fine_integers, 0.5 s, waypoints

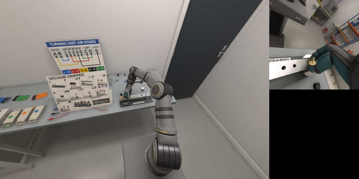R 501 92 934, 0 0 -100, -68 74 0, 21, tips 13 19 104, 18 54 106, 3 53 105. Base. Camera 19 142 1518, 68 -15 -72, -21 -98 0
50111,9161,93355,-11390,29272,-18,2122,1290,1948,10429,1832,5353,10562,297,5308,10487,0,0,0

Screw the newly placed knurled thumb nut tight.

50201,9252,93444,1350,31394,-74,616,1340,3317,10139,1690,4215,10292,314,4935,10400,12,7,1
